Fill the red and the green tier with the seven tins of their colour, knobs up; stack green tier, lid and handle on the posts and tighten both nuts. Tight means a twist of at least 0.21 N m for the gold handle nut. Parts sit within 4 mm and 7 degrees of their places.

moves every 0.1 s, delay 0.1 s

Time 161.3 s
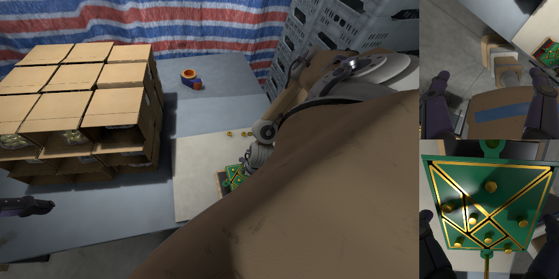C556 R539674313500600500517500402126t500406633i500593634e568566348 L433557249500600500567500574126t500575646i500426647e402487204 E452556

R503481499e505487504
R516482503
R531491506500501500500
R542497508500504500500
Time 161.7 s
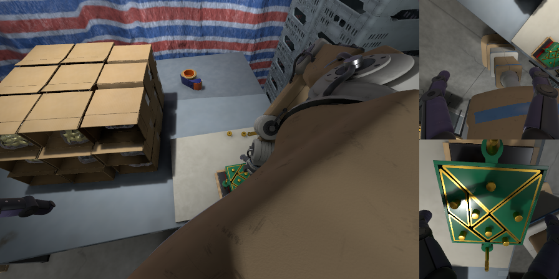C556 R542669314500600500517500402126t500406632i500594634e572562348 L433558249500600500567500574126t500575646i500426647e402487204 E452556

R545498509500509500500
R546499510500523500500
R544499510500539500500
R545498511501550500500
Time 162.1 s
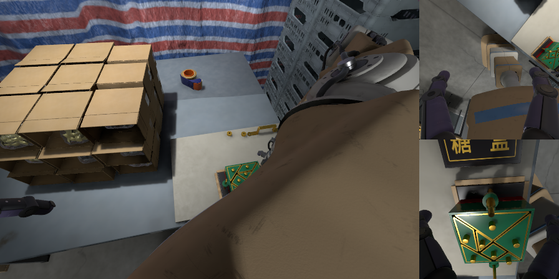C556 R560668318500600500501500400126t500406632i500594634e586553344 L433558249500600500567500574126t500575646i500426647e402487204 E452556

R546498511501553501500
R546499510500553501500
R547499510500553500500
R540505508500548500500
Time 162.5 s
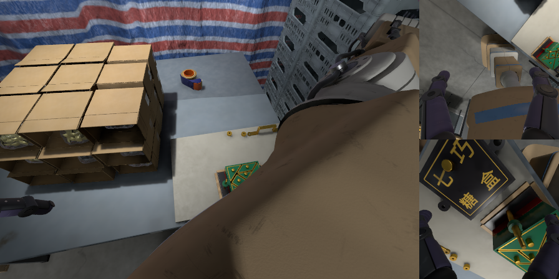C556 R579668323500600500432500427126t500406632i500594634e593545339 L433558249500600500567500574126t500575646i500426647e402487204 E452556

R533513507500543500500
R519520504501529500500
R508522500501514500500
R502516499
